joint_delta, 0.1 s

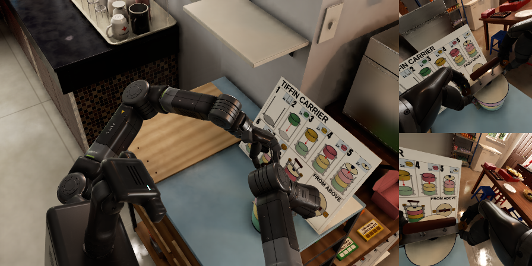R joints 136 26 -93 93 -101 88 -78, 604 -67 197, 14 26 -96, 87 -49 0, 18, tips 13 30 124, 24 63 125, 6 63 124, -10 43 56, -22 41 51. L joints 127 37 -82 94 88 -74 59, 591 78 196, -4 -29 -96, -99 14 0, 17, tips 16 -33 124, 23 -65 125, 6 -66 125, -10 -43 56, -22 -42 51. Torso joints 116. Base. Camera 111 -484 1088, 30 62 -73, 90 -43 1

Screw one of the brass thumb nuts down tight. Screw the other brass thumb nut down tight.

R500498499498499501504501t500499500i500501500m500501500r500500500l501499501 L499501502499503500494501t500501500i500499500m500499500r500500500l500500500 B500500500
